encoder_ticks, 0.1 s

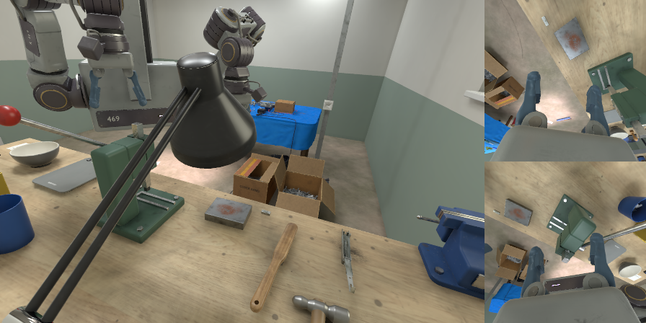R joints 162 -4 39 86 35 -76 5, 364 -50 1250, 0 0 -100, 0 -100 0, 72. L joints 152 29 47 105 71 -48 -26, 360 211 1172, 0 0 -100, 0 -100 0, 72. Torso joints 547. Base. Camera 895 -28 1356, -80 40 -44, 43 90 5
3896,2004,2497,3022,2444,1187,2104,72,3776,2377,2581,3247,2861,1503,1748,72,547,0,0,2048

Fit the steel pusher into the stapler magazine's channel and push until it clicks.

3897,2003,2496,3023,2444,1186,2103,72,3776,2379,2583,3249,2860,1504,1751,72,547,26,45,1984
